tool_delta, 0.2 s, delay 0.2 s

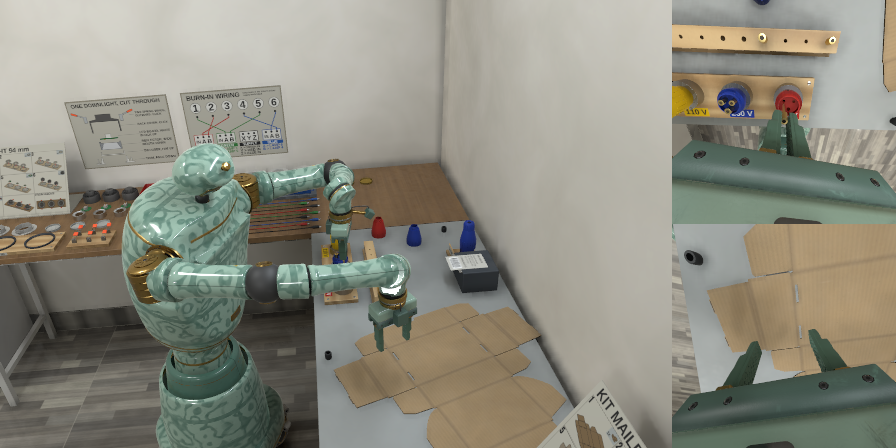R 83 935 1046, 0 100 0, 88 0 48, 66. L -36 905 1404, 0 100 0, -14 0 -99, 9. Base. Camera 1045, -3 49 87, 100 6 0

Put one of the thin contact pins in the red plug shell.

R500500500 L498500508500500498491 B500500500
